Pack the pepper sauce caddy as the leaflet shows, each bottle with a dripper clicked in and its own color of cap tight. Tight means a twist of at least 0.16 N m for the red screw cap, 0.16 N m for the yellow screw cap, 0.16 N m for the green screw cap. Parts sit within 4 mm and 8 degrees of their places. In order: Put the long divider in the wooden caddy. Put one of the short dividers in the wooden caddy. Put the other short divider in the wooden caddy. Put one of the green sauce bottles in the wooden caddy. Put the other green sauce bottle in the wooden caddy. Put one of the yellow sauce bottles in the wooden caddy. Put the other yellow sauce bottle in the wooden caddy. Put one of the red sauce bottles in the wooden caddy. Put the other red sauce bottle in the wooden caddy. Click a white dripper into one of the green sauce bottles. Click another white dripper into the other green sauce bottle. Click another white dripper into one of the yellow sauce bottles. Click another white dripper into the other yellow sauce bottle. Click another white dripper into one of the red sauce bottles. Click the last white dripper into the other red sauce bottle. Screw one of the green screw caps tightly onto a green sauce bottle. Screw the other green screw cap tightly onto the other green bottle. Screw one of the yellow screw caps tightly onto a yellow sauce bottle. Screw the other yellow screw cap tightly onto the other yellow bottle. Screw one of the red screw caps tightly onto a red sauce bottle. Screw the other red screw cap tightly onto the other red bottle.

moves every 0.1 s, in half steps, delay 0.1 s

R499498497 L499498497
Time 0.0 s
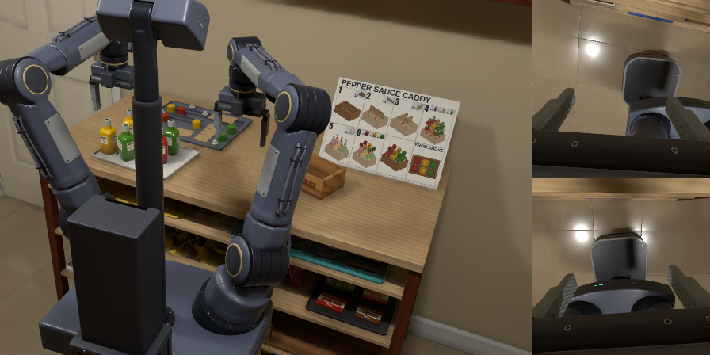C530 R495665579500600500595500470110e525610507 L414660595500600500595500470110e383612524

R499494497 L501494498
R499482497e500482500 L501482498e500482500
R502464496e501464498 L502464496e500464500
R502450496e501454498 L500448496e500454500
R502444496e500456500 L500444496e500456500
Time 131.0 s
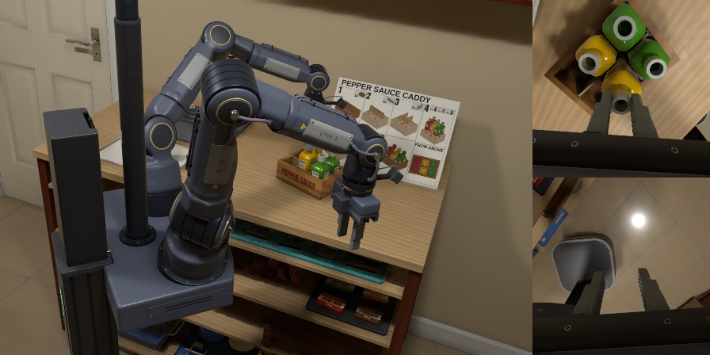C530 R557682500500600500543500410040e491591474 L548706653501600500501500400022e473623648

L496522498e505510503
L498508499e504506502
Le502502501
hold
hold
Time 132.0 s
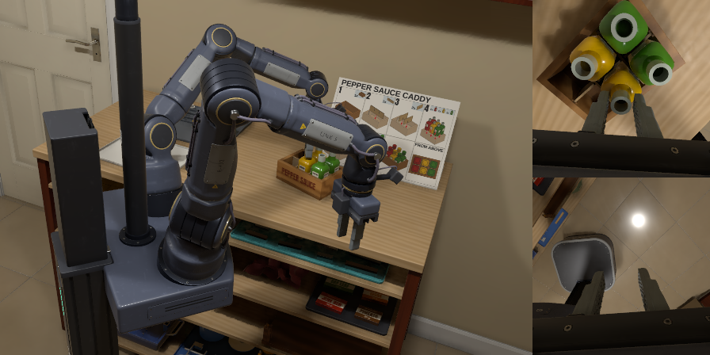C530 R557682500500600500543500410040e491591474 L548711653501600501502501400036e474625649

hold
hold
hold
L496468500
L487442504500496500500
L451438517500482500500
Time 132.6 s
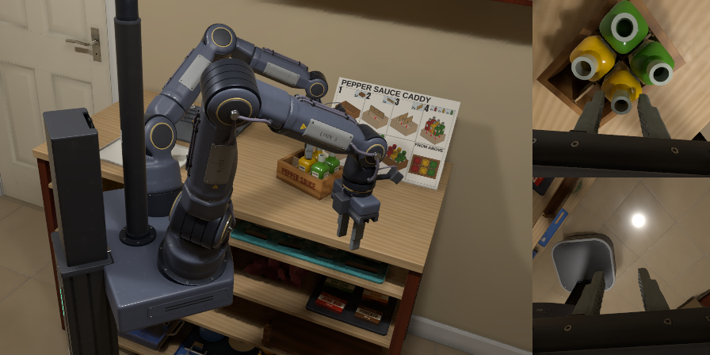C530 R557682500500600500543500410040e491591474 L548709653501600501502501400040e473624649

L407458531500468500500
L377474542499460502500
L371484543499458502500
L371488539500456500500e403456483
L368488537500456500503
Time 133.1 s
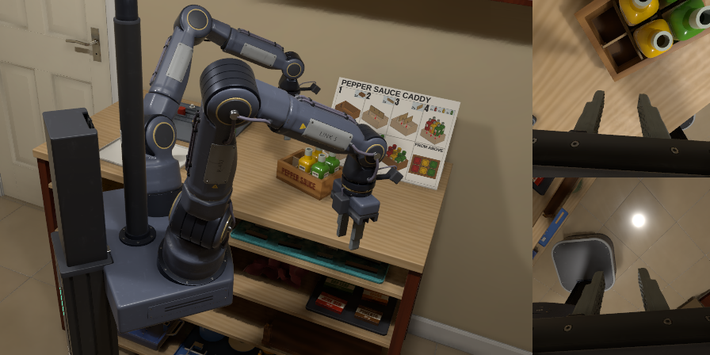C530 R557682500500600500543500410040e491591474 L526699661501600501528501404040e454611646

L370488534499456502500
L366488532499456502500
L368490528499456502500
L367488525500456500500
L365488522500456500500
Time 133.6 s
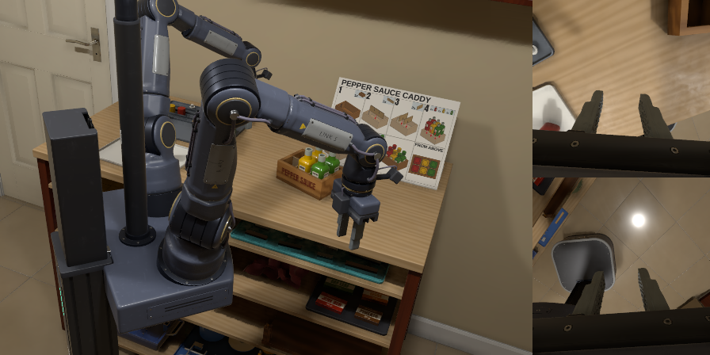C530 R557682500500600500543500410040e491591474 L492696669500600501563501422043e432600635

L366488518500456500500
L367488517499454502500
L366488514497454501500
L366488511498456499500
L365490508500454500500
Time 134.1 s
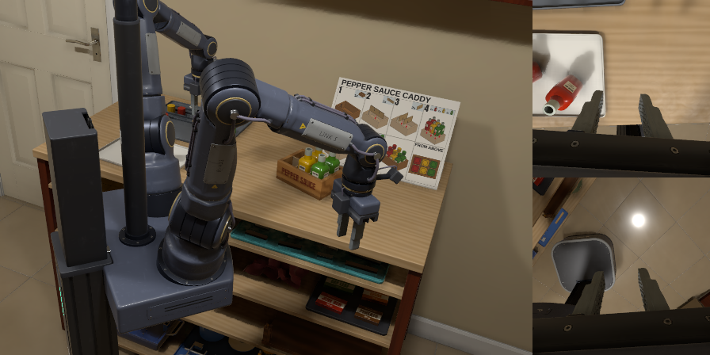C530 R557682500500600500543500410040e491591475 L458693675500600500589500454043e423592619

L367492508499452502500
L380500505499456502500
L421522504500472500500
L463542501
L491536500
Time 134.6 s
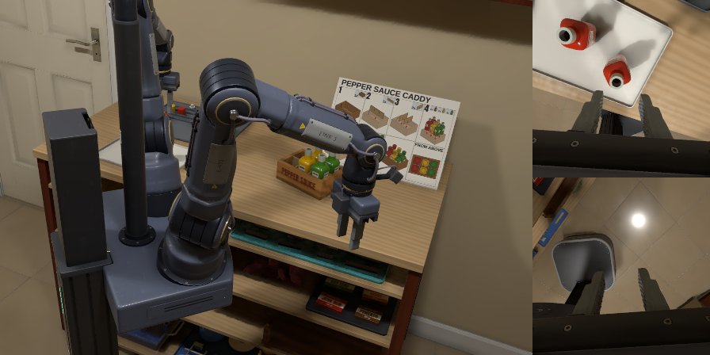C530 R557682500500600500543500410040e491591475 L428694677501600500599499489043e422590612

hold
hold
hold
hold
hold
